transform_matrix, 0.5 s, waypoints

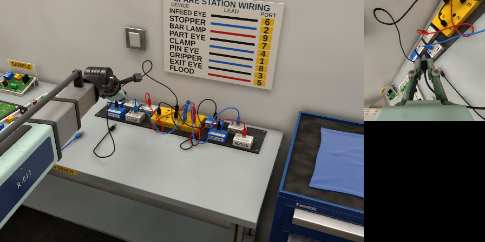R 867 169 149, 76 13 -64, -46 -59 -66, 13. Base. Camera -130 -475 753, 79 33 -52, 39 -92 1
matrix: 0.465 -0.461 0.756 0.867 -0.797 -0.590 0.130 0.169 0.386 -0.663 -0.641 0.149; gripper: 0.013
base: 0.000 0.000 0.000

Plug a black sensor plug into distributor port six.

matrix: -0.171 -0.744 0.646 0.935 -0.945 0.310 0.106 0.120 -0.279 -0.593 -0.756 0.162; gripper: 0.000
